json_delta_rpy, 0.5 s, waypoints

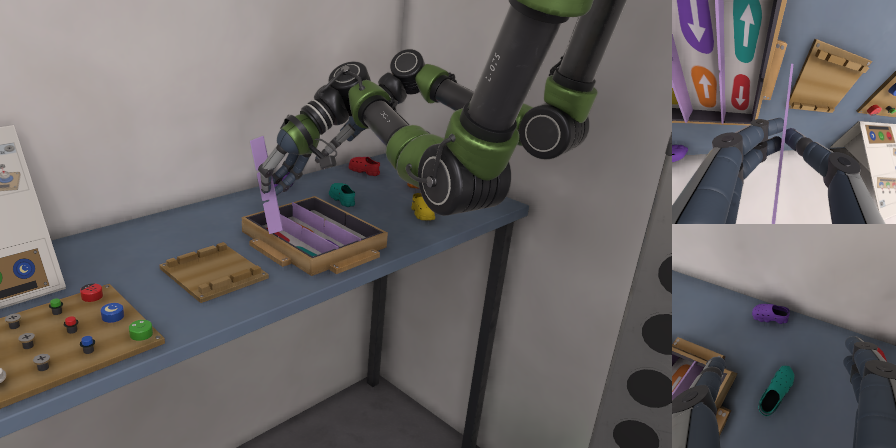R 618 -245 131, 67 -3 -74, 8 -99 11, 126, tips 0 -75 146, 12 74 147, -12 74 147. L 577 72 143, 45 18 -87, 10 96 25, 0, tips 0 7 145, 12 -7 147, -12 -7 146. Base. Camera -73 990 594, 44 -79 -42, -87 -50 4

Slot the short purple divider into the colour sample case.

{"right": {"rotation": {"roll": -0.1, "pitch": 0.0, "yaw": 0.0}, "index": {"index_x": 0.0, "index_y": -0.1, "index_z": 0.0}, "middle": {"middle_x": 0.0, "middle_y": -0.1, "middle_z": 0.0}}, "left": {"position": {"x": -16.5, "y": -46.8, "z": -30.6}, "rotation": {"roll": 16.8, "pitch": 30.1, "yaw": -38.0}, "thumb": {"thumb_x": 0.0, "thumb_y": -14.2, "thumb_z": -6.9}, "index": {"index_x": 0.0, "index_y": 11.6, "index_z": -5.2}, "middle": {"middle_x": 0.0, "middle_y": 11.5, "middle_z": -5.1}}, "base": {"forward": 0.1, "left": 0.1, "turn_left": 0.0}}
